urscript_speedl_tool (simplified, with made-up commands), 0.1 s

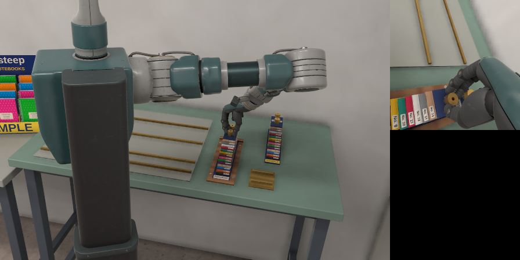R 158 688 1267, -1 100 0, -63 -1 78, 13, tips 14 32 124, 25 60 126, 6 61 125, -11 43 56, -22 42 51. Base. Camera 768, 2 48 88, 100 -4 0

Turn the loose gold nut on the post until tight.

speedl(in_tool([0.000, 0.000, 0.000, 0.00, 0.00, 0.00]), a=5)
rq_move(215)
set_thumb([0.000, 0.000, 0.000])
set_index([0.000, 0.000, 0.000])
set_middle([0.000, 0.000, 0.000])
set_ring([0.000, 0.000, 0.000])
set_little([0.000, 0.000, 0.000])
set_base([0.000, 0.000, 0.00])
